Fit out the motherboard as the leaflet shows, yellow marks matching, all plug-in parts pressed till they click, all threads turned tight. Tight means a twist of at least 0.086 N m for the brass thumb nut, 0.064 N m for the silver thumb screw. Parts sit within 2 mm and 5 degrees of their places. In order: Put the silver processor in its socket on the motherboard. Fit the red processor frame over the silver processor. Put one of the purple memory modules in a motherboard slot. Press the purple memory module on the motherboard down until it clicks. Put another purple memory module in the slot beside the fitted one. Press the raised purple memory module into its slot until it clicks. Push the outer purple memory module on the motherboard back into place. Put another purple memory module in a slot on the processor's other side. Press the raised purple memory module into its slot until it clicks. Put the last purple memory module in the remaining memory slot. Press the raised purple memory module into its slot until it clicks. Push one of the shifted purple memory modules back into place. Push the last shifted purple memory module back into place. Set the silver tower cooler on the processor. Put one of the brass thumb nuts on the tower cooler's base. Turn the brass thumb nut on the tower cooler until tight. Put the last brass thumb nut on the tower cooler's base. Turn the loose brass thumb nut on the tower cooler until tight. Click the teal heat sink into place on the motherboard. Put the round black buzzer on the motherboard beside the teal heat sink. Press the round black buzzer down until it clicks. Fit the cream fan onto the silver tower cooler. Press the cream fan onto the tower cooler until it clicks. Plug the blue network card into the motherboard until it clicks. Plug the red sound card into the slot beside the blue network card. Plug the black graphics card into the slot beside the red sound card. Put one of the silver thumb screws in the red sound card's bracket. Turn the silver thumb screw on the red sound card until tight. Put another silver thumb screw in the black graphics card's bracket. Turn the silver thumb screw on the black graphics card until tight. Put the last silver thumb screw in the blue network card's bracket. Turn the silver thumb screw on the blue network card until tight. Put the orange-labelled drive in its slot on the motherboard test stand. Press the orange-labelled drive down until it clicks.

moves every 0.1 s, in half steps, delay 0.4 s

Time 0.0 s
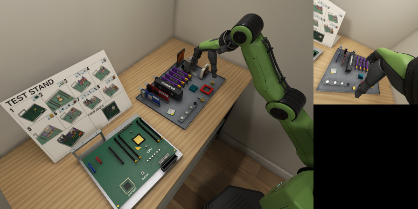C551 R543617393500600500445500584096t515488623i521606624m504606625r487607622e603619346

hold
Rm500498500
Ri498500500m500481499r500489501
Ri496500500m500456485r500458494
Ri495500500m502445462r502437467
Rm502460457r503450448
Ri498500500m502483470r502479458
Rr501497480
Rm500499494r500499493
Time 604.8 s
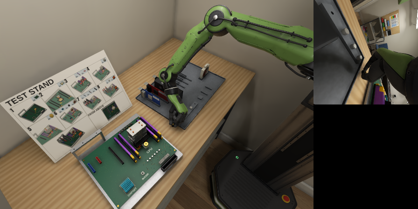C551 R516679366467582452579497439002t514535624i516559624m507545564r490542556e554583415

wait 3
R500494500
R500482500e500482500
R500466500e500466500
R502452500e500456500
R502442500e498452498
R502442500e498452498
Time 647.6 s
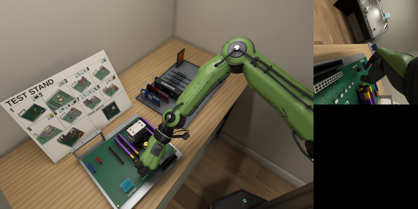C551 R483669312451587498474483405011t515528624i515566626m506543574r490540566e561589371

R494492494500514466500
R494488494502514468500
R494488494501514470500
R496492496501510480500
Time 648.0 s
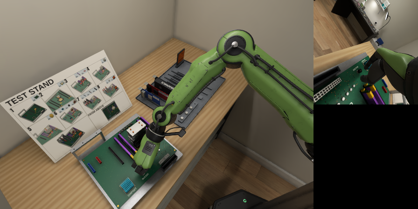C551 R484668312475597499463489408011t515528624i515566626m506543574r490540566e552578362

hold
hold
hold
hold
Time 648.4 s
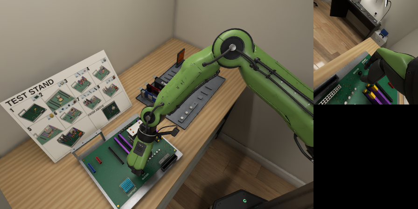C551 R483666310497600501453500412011t515528624i515566626m506543574r490540566e545571352

Rt504502500i500502500m500500501
Rt527513498i499519500m500500514r500499507
Rt546532486i500551491m498529546r499508533
Rt545549469i508563479m496581544r495549553
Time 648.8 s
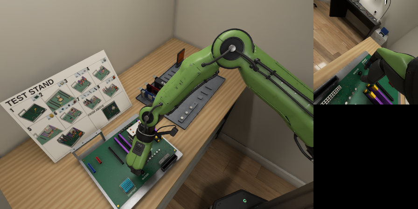C551 R483666310499600501452500412011t515528624i515566626m506543574r490540566e544570350

Rt520556458i509550476m496601514r494594531
Rt496546462i509527481m501574485r494591499
Rt490526478i506511490m502530483r496552480
Rt493508494i502501500m502506495r499515488
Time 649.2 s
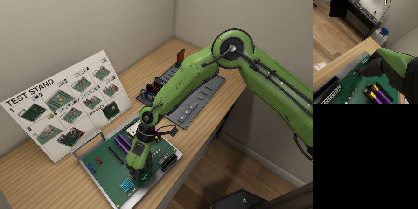C551 R483666310499600501452500412015t553548618i515602623m504556610r489541589e544570350

Rt498493506i495478518m500478513r500497502
Rt494478513i491445528m500431514r502456518
Rt483465512i492421521m501405480r505413499
Rt470458501i498433506m502427453r507414462
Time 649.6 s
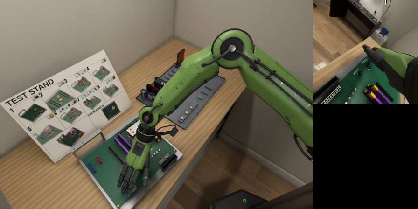C551 R483666310499600501452500412027t561602575i526641600m504647608r483639604e544570350

Rt472465494i501461497m502468456r506450451
Ri501486497m501494480
Rt491492495m501499494
Rt495497496i500497499r500500494
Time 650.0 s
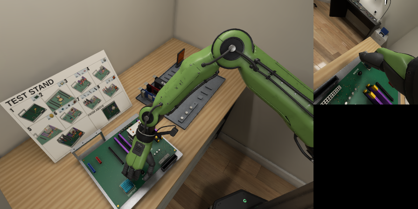C551 R483666310499600501452500412000t547575589i516574629m505558608r486568614e544570350

R498506498504500500500t497498498
R496514494510500500500r500500496
R498518492510500500500t499499499
R498516494508500500500r500500499
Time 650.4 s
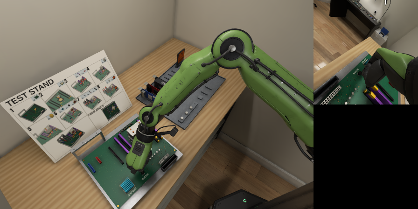C551 R483666310499600501452500412000t523546582i517551626m506543575r490540571e544570350

R500512500506500502500
R500510500504500502500
R500508500504500500500
R500508498504500500500
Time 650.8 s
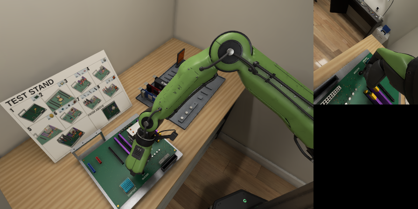C551 R483669310498600507452505413000t521544580i517548625m507543575r490540566e542569347

R500512498504500500500i500499500
R502514500504500498500
R502516502504500498500
hold
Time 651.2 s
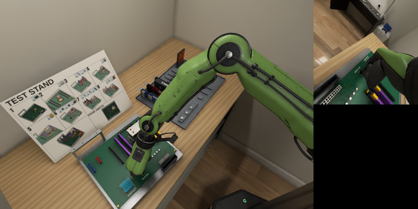C551 R483670310498599510452507413000t521544580i517548625m507543575r490540566e541569345

hold
hold
Ri499503501
R504506504i499504501
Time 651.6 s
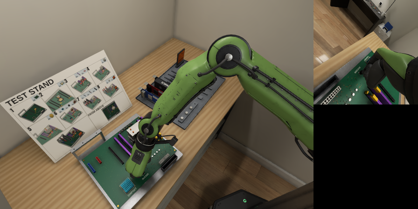C551 R482671309497599513452510413000t521544580i518545623m507543575r490540566e539568343

R504498504e500490504
R504484504i499504501e502478504
R502466502i499504501e502466504
R502452500i500502501e502456502
R502444500e504452504
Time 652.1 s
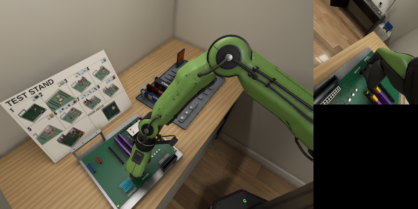C551 R482671309497599513452510413000t521544580i518545624m507543575r490540566e539568343

R500444500e504452504
R500448500e502454502
R502448500e502454502
R502450500e502454502
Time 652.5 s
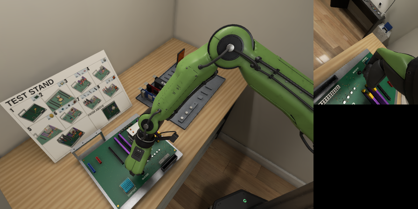C551 R483665310498599513452510413000t521544580i517546624m507543575r490540566e539562343

R502454502e500456502
R502452502e500454502
R502450500e502454502
R502452500e502454502
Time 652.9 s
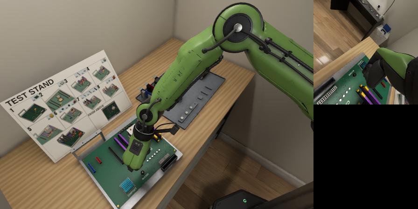C551 R483655309498599512452509413000t521544580i518548625m507543575r490540566e540551344

R504452500e502456502
R504452500e500456500
R502452500e500456500
R502452500e500454500
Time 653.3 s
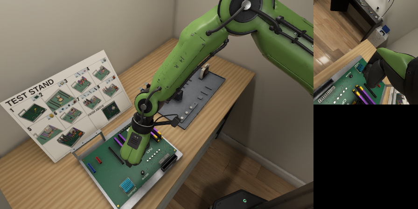C551 R482645310498599512452509413000t521544580i518548625m507543575r490540566e540541344

R502452500e502456502
R502452502e502456502
R502454502e500456502
R502462500e498458500
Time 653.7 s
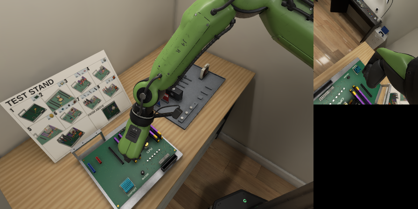C551 R483634309498599512452509413000t521544580i518548625m507543575r490540566e540531344

R502472500e498466498
R502482500e498480500
hold
hold
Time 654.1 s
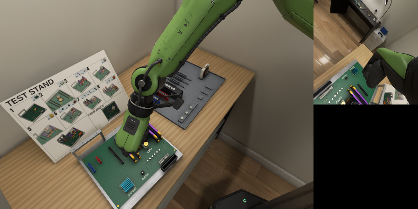C551 R483625310498599512452509413000t521544580i518548625m507543575r490540566e539521344

hold
hold
hold
B498500500
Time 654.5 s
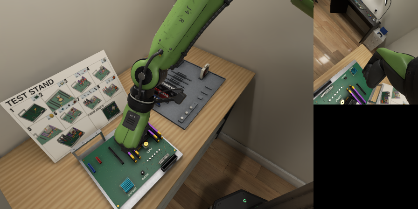C551 R483620310498599513452510413000t521544580i518548625m507543575r490540566e539516343

B488500500
B475500500
B468500500
B474500500
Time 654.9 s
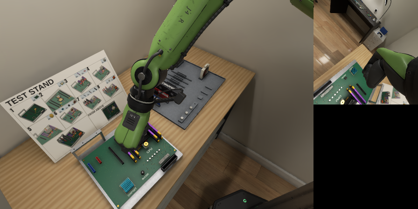C551 R483620310498599513452510413000t521544580i518548625m507543575r490540566e539516343

B487500500
hold
hold
hold
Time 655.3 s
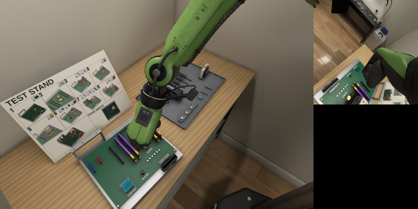C551 R490620313498599513452511413000t521544580i518548625m507543575r490540566e547516346

hold
hold
hold
hold
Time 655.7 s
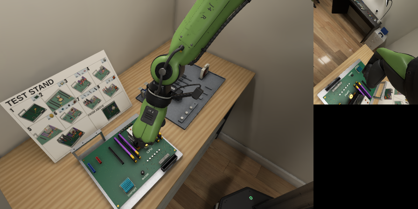C551 R493621313498599513452511413000t521544580i518548625m507543575r490540566e550516347

hold
hold
hold
Rt500500503i499504501
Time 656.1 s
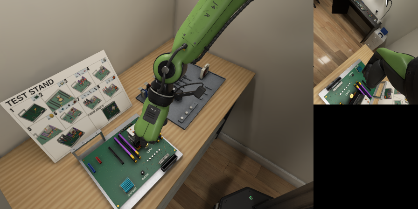C551 R494620314498599513452510413000t521544580i518548625m507543575r490540566e550516347

Rt499497520i499519504m499501513
Rt496478540i501539504m498517536
Rt495455539i502550500m499540547
Rt496452522i505534498m501554533
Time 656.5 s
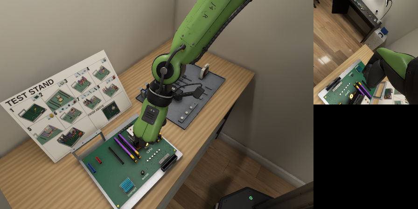C551 R494620314498599513452510413000t521544580i518548625m507543575r490540566e550516347

Rt498464503i506522495m502541513
Rm501526501
hold
Rm500506500
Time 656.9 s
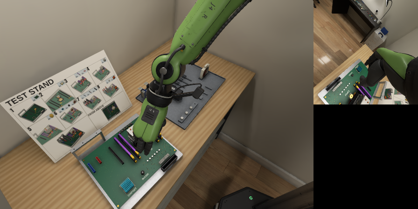C551 R494620314498599513452510413033t518524620i518584629m505559612r490540566e550516347

hold
R502506510498504498500t500511501i500490501m500493500
R502526544494514492500t500517502i500483502m500488500
R506542578489524487500t499516501i500485501m500488500
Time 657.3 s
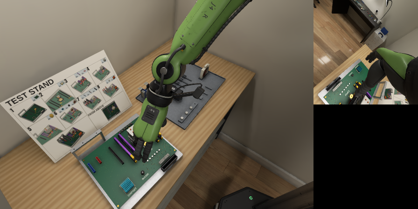C551 R494620314498599513452510413096t515488623i524606624m506605625r490540566e550516347

R513548595487528485500t499513500i500488500m500488500
R519546597487528483500t500512500i500489500m500488500
R526542593487528483500t500513500i500489500m500488500
R532538590487528483500t500511500i500488500m500488500
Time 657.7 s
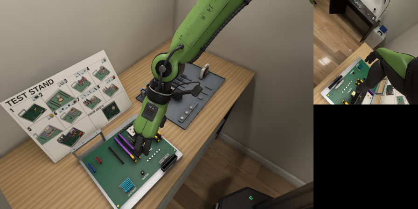C551 R495623319502599510446510416079t516501624i524593626m506597625r490540566e551519350

R534532590487528483500t500509500i500488500m500488500
R538530594487528483500t500509500i500489500m500488500
R540528594489528485500t500508500i500494500m500489500
R543524594489528487500t500503500i500496500m500495500
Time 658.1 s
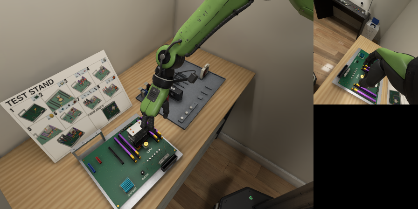C551 R500633340515599498431509428049t515516625i524578626m506582625r490540566e557531362

R546520592491530488500m500499500
R546518592492532490500t501505499i500496499m500498499r500500499
R546518592494532492500t500501500i500499500m500499500r499500500
R548518592496532492500t500501500i500501500m500499500
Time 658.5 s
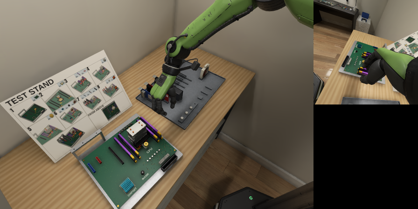C551 R508639359524596484419511443025t515527625i524567626m506567625r490540566e565540371

R548516592498532494500r500500501
R548516592502534496500
R548516592504534496500
R548516588506534496500
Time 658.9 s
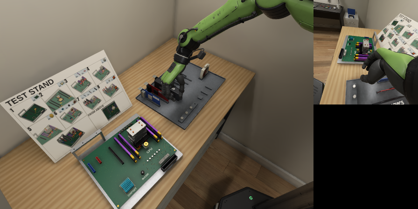C551 R517642376525593473409513460020t515529624i524563625m506566625r490540565e574548377

R550516589508534496500
R550514589510534498500
R552512589512534499500
R554512589512534499500
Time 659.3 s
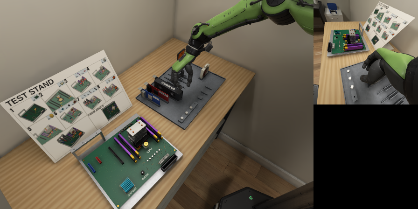C551 R528646398521592467402517487022t515528624i524565625m506566625r490540566e583554381

R556510587514534499500
R556508585516532499500
R560506583516532499500
R560506581516532499500
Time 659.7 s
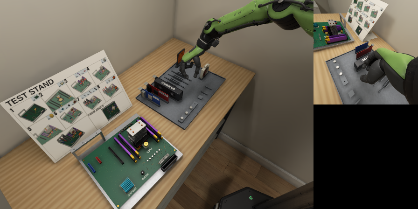C551 R539649417514594469403519513022t515528624i524565625m506566625r490540566e591559383

R562504579518532499500
R563508573520530501500
R553520559522526501500
R540528540522522501500
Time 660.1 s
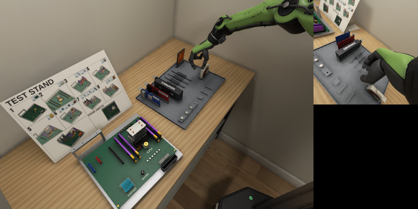C551 R551651435508597477409516538022t515528624i524565625m506566625r490540566e598563385

R521520519
hold
R498500500502500500500
hold
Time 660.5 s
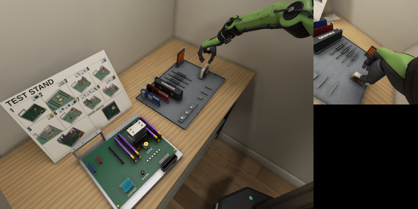C551 R563654450504599490419509558022t515528624i524565625m506566625r490540566e604566385

hold
R500510498502502504500
R500522498504502508500
R500526496506502506500
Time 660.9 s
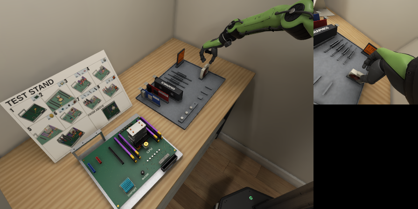C551 R565656452503600494421506561022t515528624i524565625m506566625r490540566e606568385

R500520498508502500500
R498516498508500498500
R500512498506500500500
R500510498504500500500
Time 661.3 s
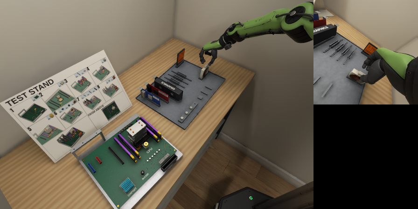C551 R565659452500600495421503562022t515528624i524565625m506566625r490540566e607570385

hold
R500502498502500500500
hold
Rt500505500i500495500m500495500
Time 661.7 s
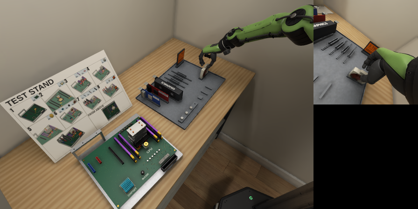C551 R564662452500600500422500562022t515528624i524565625m506566625r490540566e608572384

hold
Rt500505500i500494500m500495500
Rt500505500i500494500m500495500
Rt500504500i500494500m500495500
